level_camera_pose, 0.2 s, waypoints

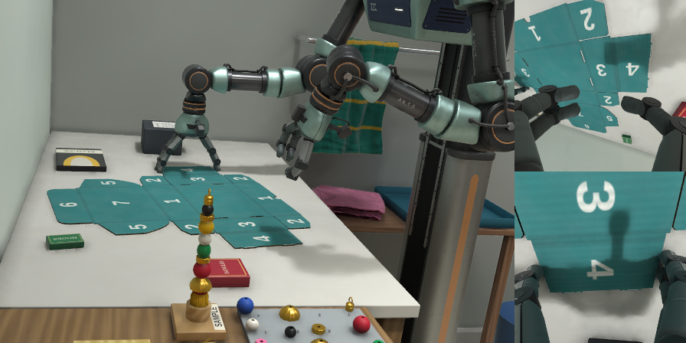R -132 459 1632, -1 100 0, -91 -1 -41, 126, tips 0 -81 142, 12 79 144, -12 79 144. L 91 325 1238, -36 90 23, 13 30 -95, 46, tips 0 32 130, 12 -30 130, -12 -30 130. Base. Camera 1270, 3 27 96, 99 -11 0
R467615658499600500409499459126t500500500i500500500m500500500 L523581559464590523513530405046t500500500i500500500m500500500 B500500500

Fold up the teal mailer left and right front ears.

R480616662499600500404499472126t500507503i500493503m500494503 L523581560464590523514530405046
